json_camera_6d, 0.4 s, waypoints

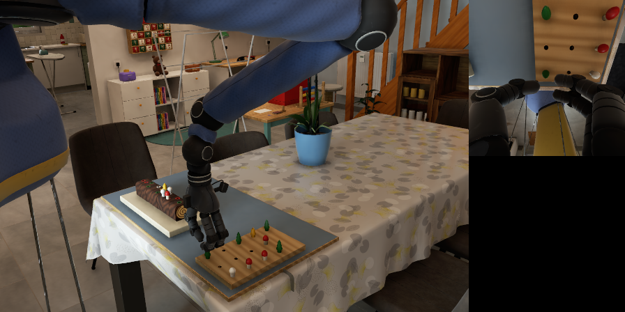R -80 234 1115, 4 94 34, 59 25 -77, 23, tips 0 -24 159, 15 22 160, -15 22 160. Camera 670, -4 -94 -34
{"arm": {"position": [-0.080, 0.234, 1.115], "rotation": [0.810, -0.231, 0.539, 0.585, 0.252, -0.771], "gripper": 0.023, "thumb": [0.000, -0.024, 0.159], "index": [0.015, 0.022, 0.160], "middle": [-0.015, 0.022, 0.160]}}

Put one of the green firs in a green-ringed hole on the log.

{"arm": {"position": [-0.079, 0.272, 1.130], "rotation": [0.809, -0.232, 0.540, 0.586, 0.253, -0.770], "gripper": 0.023, "thumb": [0.000, -0.024, 0.159], "index": [0.015, 0.023, 0.160], "middle": [-0.015, 0.022, 0.160]}}
